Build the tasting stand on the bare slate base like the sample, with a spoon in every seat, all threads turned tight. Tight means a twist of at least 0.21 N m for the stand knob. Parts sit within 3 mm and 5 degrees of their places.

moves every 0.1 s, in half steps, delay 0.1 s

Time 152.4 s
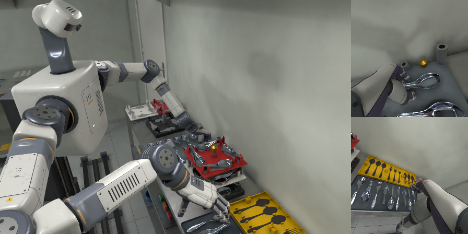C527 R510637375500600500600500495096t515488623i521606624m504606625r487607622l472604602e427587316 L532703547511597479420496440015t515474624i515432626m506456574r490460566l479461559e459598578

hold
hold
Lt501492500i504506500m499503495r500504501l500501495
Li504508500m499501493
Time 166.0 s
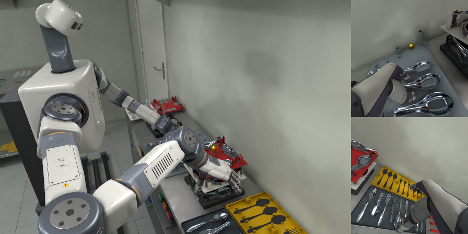C527 R523637397500600500599500514096t515488623i521606624m504606625r487607622l472604602e451587324 L505703533509597477413496450015t515474624i515433626m507456575r490460566l479461559e413631578

Lm499501493r500503502
Li503503500m500501494r500502503l501500499
Lm500502496r500502503
Lr500502503
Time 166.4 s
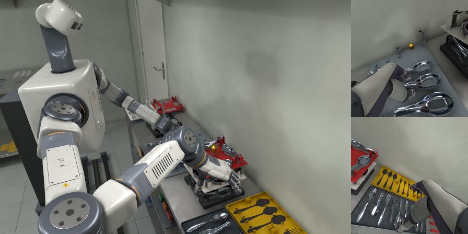C527 R523637397500600500599500514096t515488623i521606624m504606625r487607622l472604602e451587324 L505703533509597477413496450002t516466624i519440625m506458567r490464568l479462555e413631578

Lr501502503
Lr501502503
Lr500502503
Lr500502503
Lr500502504
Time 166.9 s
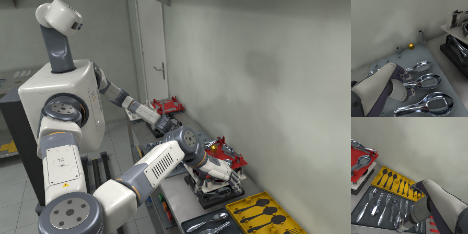C527 R523637397500600500599500514096t515488623i521606624m504606625r487607622l472604602e451587324 L505703533509597477413496450001t516466624i521440625m506460564r491469575l480462555e413631578

hold
hold
L500482500
L500456500
L500418500e505462527
